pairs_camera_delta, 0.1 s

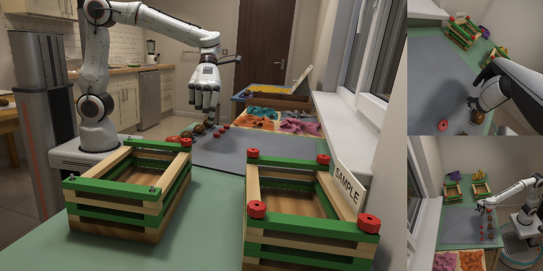R 27 -62 901, -3 95 31, -8 30 -95, 22, tips 21 36 176, 22 97 177, 9 62 105, -14 57 94, -31 56 85. Base. Camera 347, 4 -95 -32

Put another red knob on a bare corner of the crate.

position x=+12 y=+4 z=+52 rotation rx=+0.9 ry=-1.9 rz=-0.7 grip=+1 thumb thumb_x=+0 thumb_y=+0 thumb_z=+0 index index_x=-1 index_y=+0 index_z=+0 middle middle_x=+0 middle_y=+0 middle_z=+0 ring ring_x=+0 ring_y=+0 ring_z=+0 little little_x=+1 little_y=+0 little_z=-1 | base forward=+0 left=+0 turn_left=+0.0
